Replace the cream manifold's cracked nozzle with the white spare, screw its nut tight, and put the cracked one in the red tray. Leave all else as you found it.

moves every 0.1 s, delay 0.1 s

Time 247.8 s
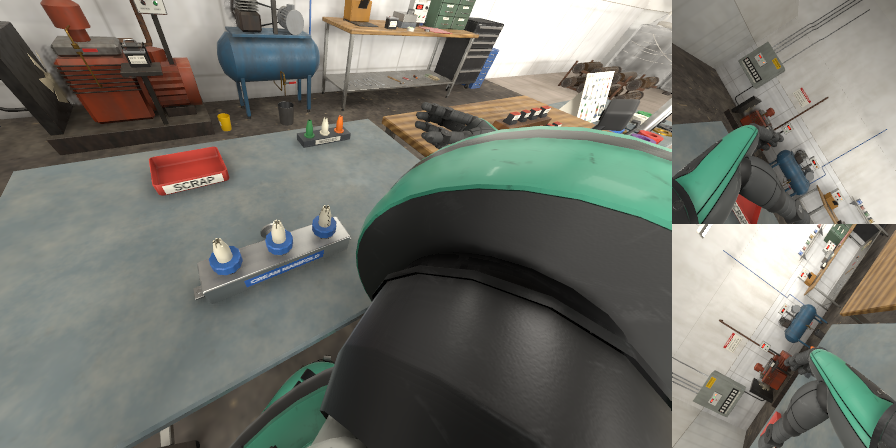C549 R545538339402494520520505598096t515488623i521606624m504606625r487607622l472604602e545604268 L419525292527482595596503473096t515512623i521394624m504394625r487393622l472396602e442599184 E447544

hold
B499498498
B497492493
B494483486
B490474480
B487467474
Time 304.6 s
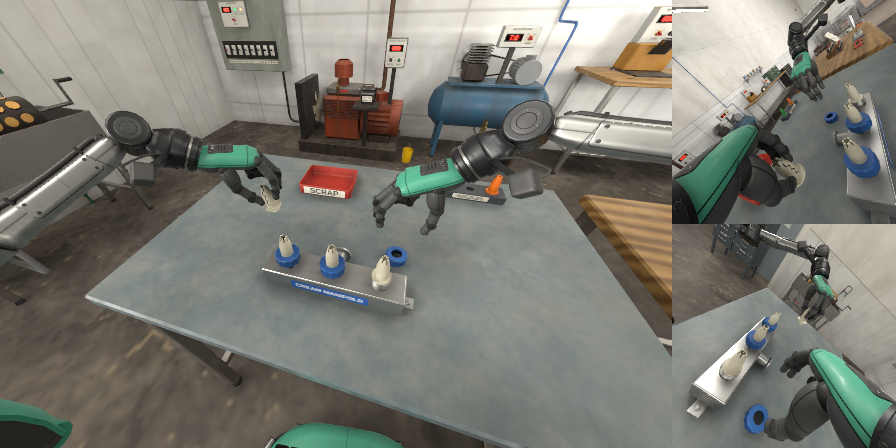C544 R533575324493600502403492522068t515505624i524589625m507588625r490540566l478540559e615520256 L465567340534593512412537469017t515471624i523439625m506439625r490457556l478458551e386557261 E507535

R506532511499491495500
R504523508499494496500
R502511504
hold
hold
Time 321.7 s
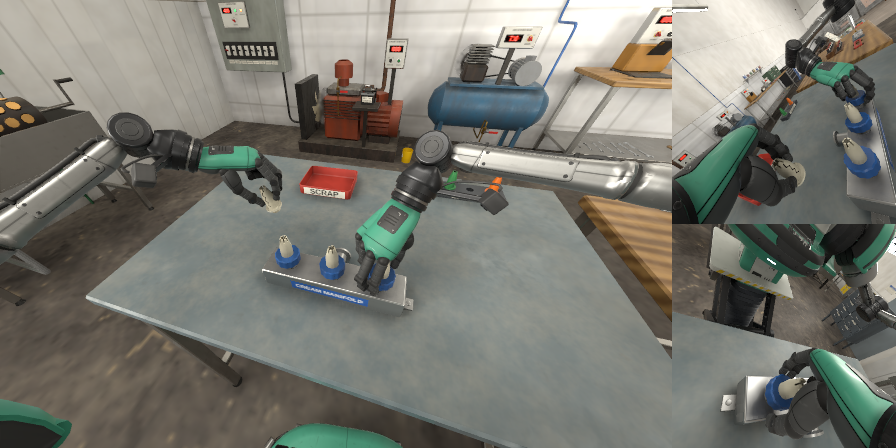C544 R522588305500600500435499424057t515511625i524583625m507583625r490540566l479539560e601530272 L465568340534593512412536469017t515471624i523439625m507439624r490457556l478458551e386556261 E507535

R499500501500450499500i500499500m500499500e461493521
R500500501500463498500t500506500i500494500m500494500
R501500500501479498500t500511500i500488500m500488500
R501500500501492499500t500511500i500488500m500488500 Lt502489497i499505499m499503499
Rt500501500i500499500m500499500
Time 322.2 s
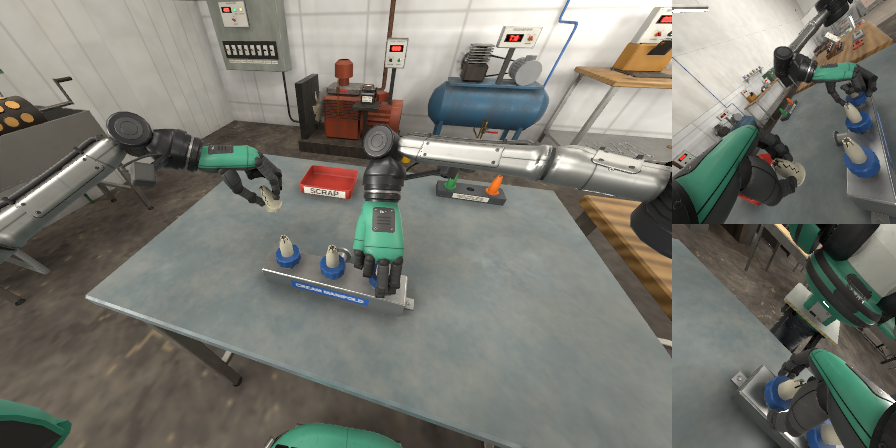C544 R522587305500600499492499400045t515517625i524577626m507577626r490540566l479539560e585529281 L465567340535593512412537469017t515471624i523439625m507439624r490457556l478458551e386556261 E507535

R501501501500511499500t501509498i499497499m500496498r500500498l500500498
R501501502501529499500t502521495i498492498m499492496r500500497l501500497e519498491
R502500501501544499500t502527493i498487497m499487495
R502500500501553499500t502524494r500500497l501501497e539496477
R501500500500556500500t502526494i499483497m500483496r500500497
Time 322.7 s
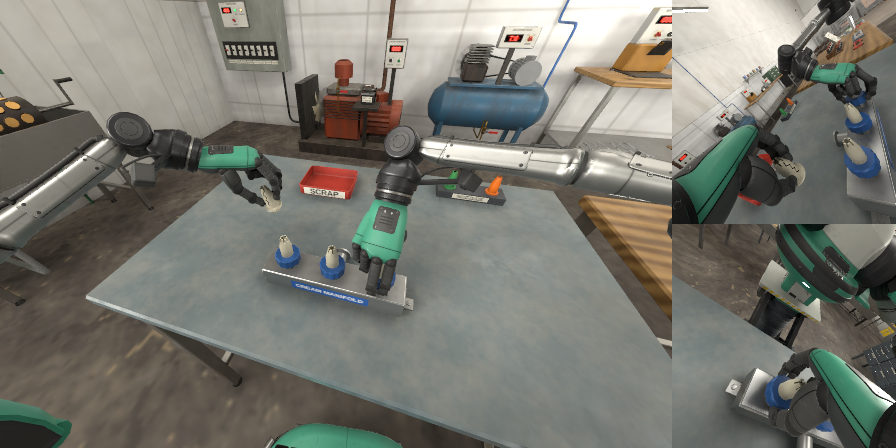C544 R522588305501600500453500412042t515520624i524577625m506578625r490540563l479539557e592529278 L465567340535593512412537469017t516471624i523438625m506439625r490457556l478458551e386556261 E507535

R501499500500558500500t502526493l501500498e541493468
R501499501501558500500r500500497l500500498
R501500501501558500500l500500498e533485465
R501500501501554501500 Lt500490498i499507498
R501500501501548501500t503527493r500501498l500501498e515476476
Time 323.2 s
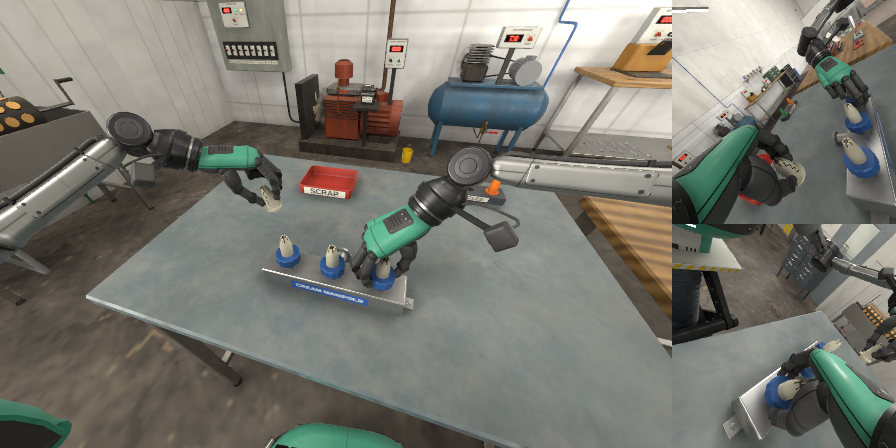C544 R522588304501600499400501491042t515519624i525576625m507577625r490540559l479540553e610525263 L465567340535593512412537469017t516471624i523438625m506439625r490457556l478458551e386556261 E507535

R501500501501543500500
R501500501500540500500
R501500500500538500500r499501499l500501499e500486493
R501500500500538499500e502499498
R501500500500540499500
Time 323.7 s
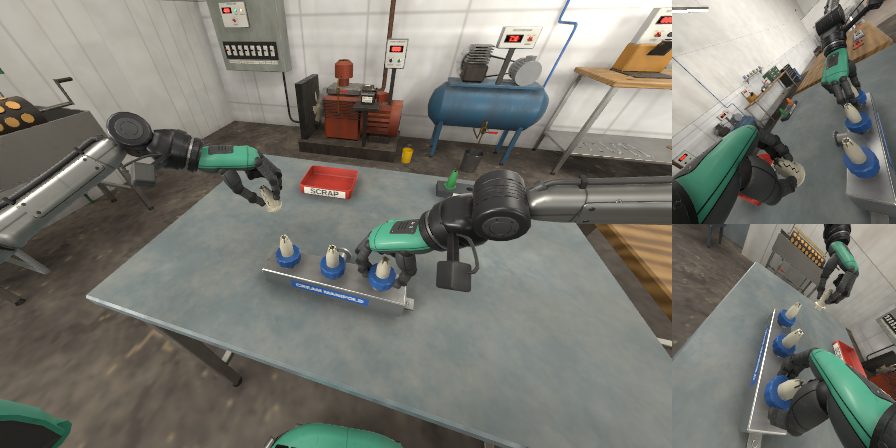C544 R522587304500600499419501558042t516519624i525576625m507577625r490541557l478541552e615515255 L465567340535593512412537469017t515471625i523439625m506439625r490457556l478458551e386556261 E507535

R501500500501543499500r500501499
R501500500501547499500
R501501500500552499500
R501501501500555499500e462491536
R501500501500557499500
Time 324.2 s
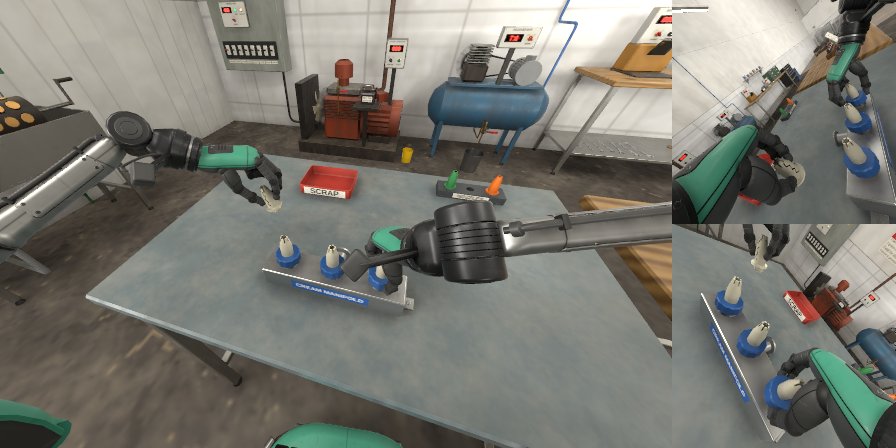C544 R522587304500600499486501599042t516519624i525576625m507576625r490542556l478541551e609515262 L465567340535593512412537469017t515471625i523439625m506439625r490457556l478458551e386556261 E507535

R501500501500558499500e449496536
R501501500500558499500
R501501500500556498500e453499525
R501501500499551499500e454487515 Le499499499
R501500500499543499500t500519496i498491499m499491498e460476506
